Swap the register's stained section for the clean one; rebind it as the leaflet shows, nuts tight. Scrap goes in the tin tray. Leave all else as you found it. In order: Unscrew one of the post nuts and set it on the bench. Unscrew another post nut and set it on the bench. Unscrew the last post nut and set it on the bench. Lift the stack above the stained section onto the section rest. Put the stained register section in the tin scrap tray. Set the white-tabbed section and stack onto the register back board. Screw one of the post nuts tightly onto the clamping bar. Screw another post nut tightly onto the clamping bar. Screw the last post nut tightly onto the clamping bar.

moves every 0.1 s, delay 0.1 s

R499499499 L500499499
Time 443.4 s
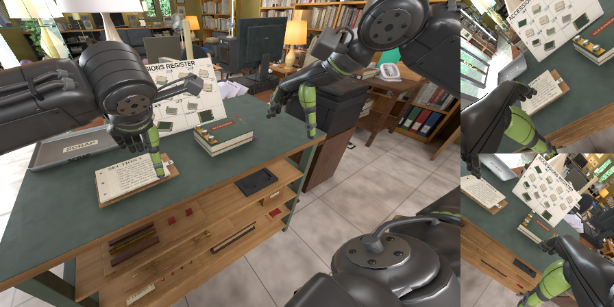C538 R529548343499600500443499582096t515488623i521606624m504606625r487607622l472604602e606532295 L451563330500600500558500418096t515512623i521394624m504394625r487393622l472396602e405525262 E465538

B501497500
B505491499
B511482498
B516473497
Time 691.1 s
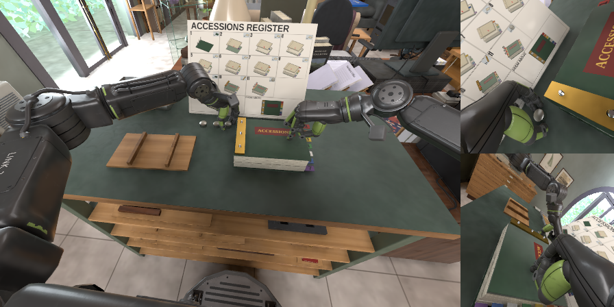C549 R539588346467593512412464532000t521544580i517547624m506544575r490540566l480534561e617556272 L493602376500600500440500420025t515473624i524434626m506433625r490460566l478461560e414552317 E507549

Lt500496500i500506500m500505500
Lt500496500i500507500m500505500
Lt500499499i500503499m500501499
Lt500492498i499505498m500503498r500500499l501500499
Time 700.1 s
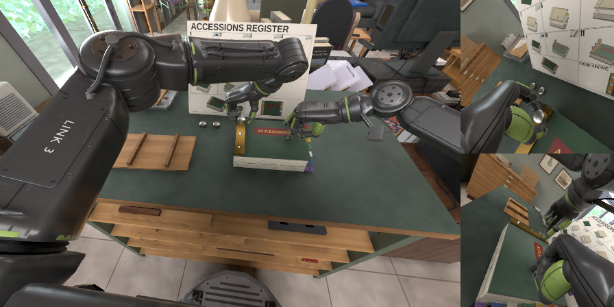C549 R539589346466593512412464532000t521544580i517548625m506544575r490540566l480534561e616557272 L504585363500600500588500453028t515474624i524432626m507432626r490460566l479461559e458531318 E507549

hold
hold
L500499500t500496500i500506500m500506500e501504501
L500499500500501500500e499505501
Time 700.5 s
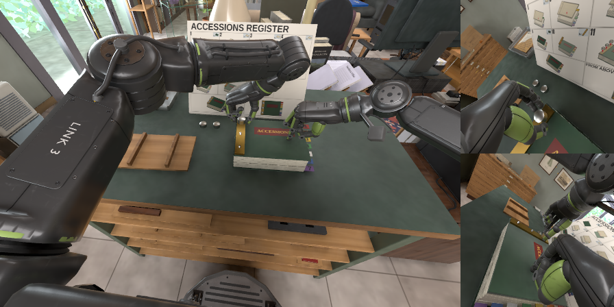C549 R539589346467593512412464532000t521544580i517547624m506544575r490540566l480534561e617557272 L504586363500600500589500454028t515474624i524432626m507432626r490460566l479461559e458531318 E507549

Lt500496500i500506500m500506500e500504501
L499499500500503500500t499501500i500506500m500501500
L500499500500508500500t500498499i499503499m500502499e496495500
L500499500500516500500t500491498i499505498m499505498r500500498l500499499
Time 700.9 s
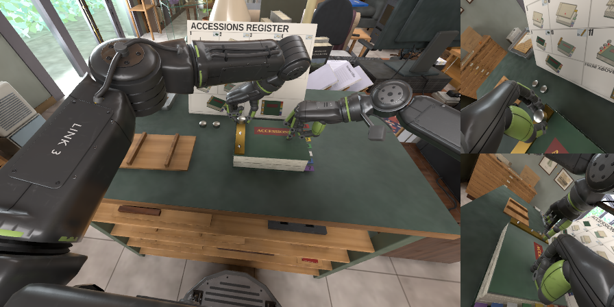C549 R539589346466593512412464532000t521544580i517547624m506544575r490540566l480534561e617556272 L504585363500600500587500451020t515472625i525438626m507437626r490460566l479461559e457531318 E507549

L499500499500532500500t501484496i498507497m499508497r500500497l500500497
L498500499500547499500t501488497i499506498m500507497r500500497l501500497e456489502
L497499498500554499500r500500497l501499497
L497499498500556500500t500488496i499506498r500500497l501499498
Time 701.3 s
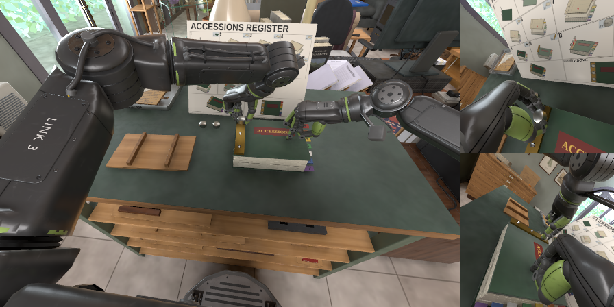C549 R539589346466593512412464532000t521544580i517548624m506544575r490540566l480534561e616557272 L505585363500600500549500413017t517470624i524439625m506438625r490460563l479461556e440528319 E507549

L498499499500556500500t498486496i498507498m500507497r500500497l500500498e448504496
L498499499500555499500t498485495i498509497m499508496r500500497l500500498
L497499498499551499500m499508497l500500498e460512494
L497499499499546499500t498486496r500499497l500499498e471509494
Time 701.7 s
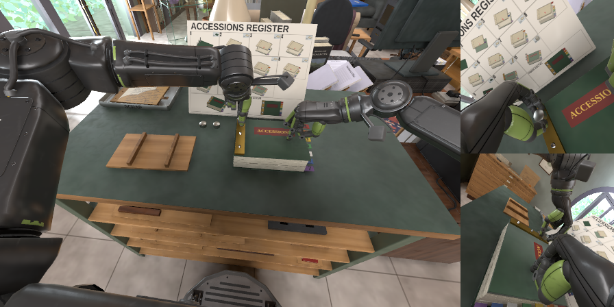C549 R539589346466593512412464531000t521544580i517547624m506544575r490540566l480534561e617557272 L504586362500600500469500405016t517468624i524438625m506438625r490460559l479460554e421531317 E507549

L497499499500544499500l500499498
L497499499500542499500
L497499500500540499500t498488496m501510496r500499499l500499499
L497499500499540500500e504515504
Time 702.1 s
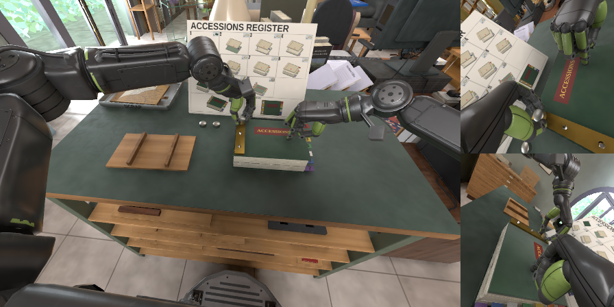C549 R539589346466593512412464531000t521544580i517548624m506544575r490540566l480534561e617557272 L504585362500600501418500443016t516468624i524438625m505437626r490459557l478459551e415538316 E507549

L497498500499540500500
L497498500499541500500r499498499
L497498501499544500500
L497498501499549500500e546509511
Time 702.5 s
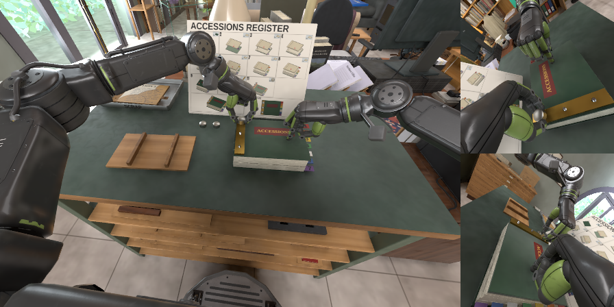C549 R539589346466593512412464531000t521544580i517548624m506544575r490540566l480534561e617557272 L504586362499600501400499500016t516468624i524438625m506436626r490458556l478458551e423545319 E507549

L497498501499547500500
L497498501499541500500
L497498501499537500500
L497498500499525500500
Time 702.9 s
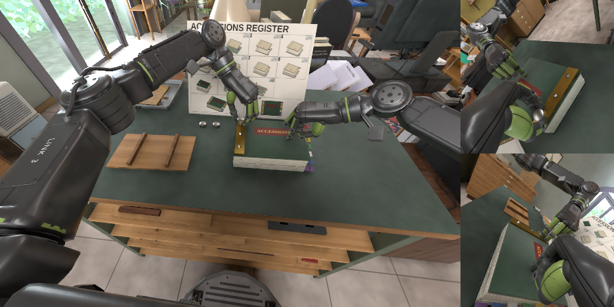C549 R539589346466593512412464532000t521544580i517548625m506544575r490540566l480534561e616557272 L503586363500600501421500562016t515468624i524438625m506436626r490457556l478458551e446546322 E507549

hold
L496498500500502501500
hold
L499499500500500500500
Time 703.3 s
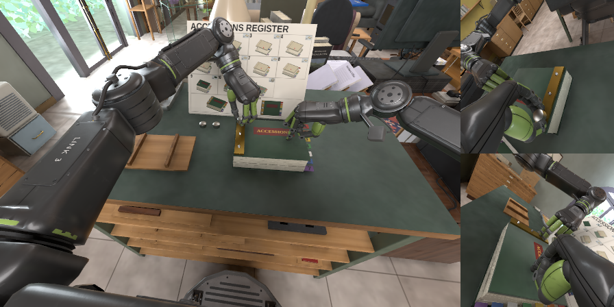C549 R539589346466593512412464532000t521544580i517548625m506544575r490540566l480534561e616557272 L503586363501600501432500574016t515468624i524438625m506436626r490457556l478458551e450545321 E507549

hold
hold
hold
hold
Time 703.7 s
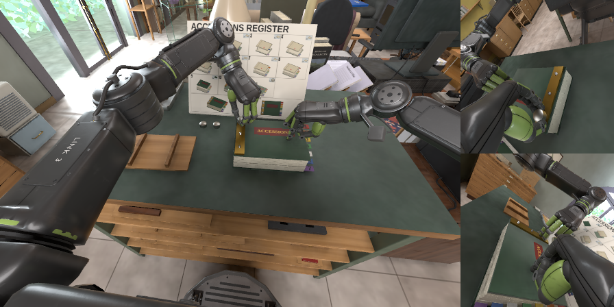C549 R539589346467593513412464532000t521544580i517548624m506544575r490540566l480534561e617557272 L504586363501600501433500574016t515468624i524438625m506436626r490457556l478458551e451545321 E507549

L499499500500500500500
hold
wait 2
L498498500499498501500t500492498i499505499m500507498
L497498500499497502500t500499500i500501500m500501500
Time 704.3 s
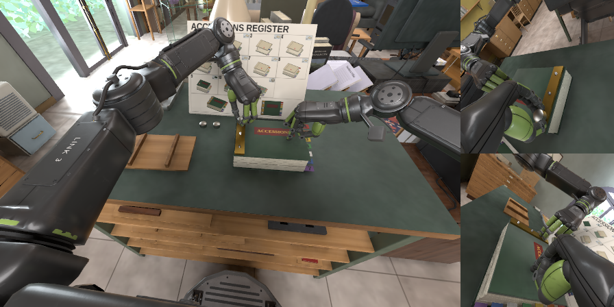C549 R539589346467593513412464532000t521544580i517548624m506544575r490540566l480534561e617557272 L504586363501600501433500574016t515468624i524438625m506437626r490457556l478458551e451545321 E507549

L497498500499491501500t500502500i500498500m500498500
L497498500499483501500t500504500i500496500m500497500
L497499499499471500500m500497499
L498499498499460500500e445503498
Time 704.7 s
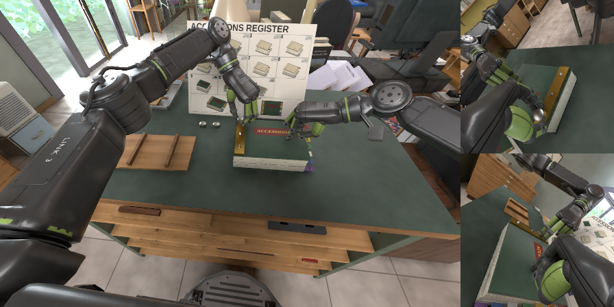C549 R539589346466593512412464532000t521544580i517548624m506544575r490540566l480534561e616557272 L503586363500600501416499555024t515472624i525434626m506432626r490457556l478458551e439547322 E507549

L499499498499454500500
L500499498499452499500e454493492
L500500498499452499500e462484490
L500500498499454499500i499500499
